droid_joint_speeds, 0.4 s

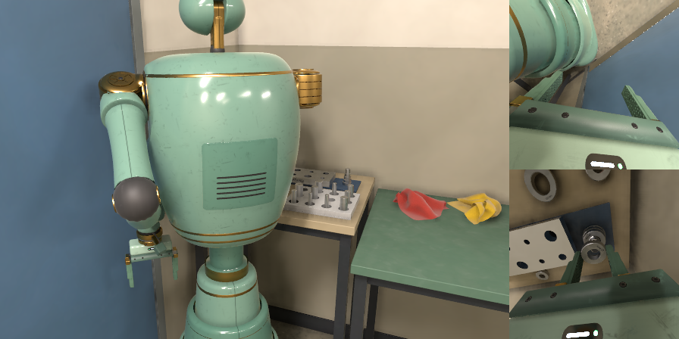R joints 89 22 -112 48 -105 79 -136, 618 -257 947, 8 -6 -100, 64 77 0, 43. L joints -59 0 -8 130 15 -80 29, 34 205 775, 0 0 -100, 0 100 0, 110. Torso joints 408. Base. Camera -1053 256 1448, 90 -29 -31, -31 -95 0

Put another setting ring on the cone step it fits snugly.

[-0.09, -0.07, 0.02, -0.15, 0.02, -0.05, -0.05, 0.70, 0.00, 0.00, 0.00, 0.00, 0.00, 0.00, 0.00, 0.00, 0.000, 0.000, 0.000, 0.000]
